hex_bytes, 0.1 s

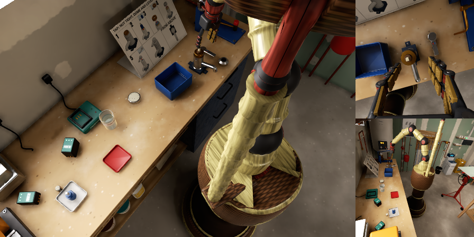R 113 946 940, -10 99 10, 80 2 60, 68. Base. Camera 2048, -2 88 47, 100 2 0

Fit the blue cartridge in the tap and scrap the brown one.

8247B68937F378A82B7C9800800800
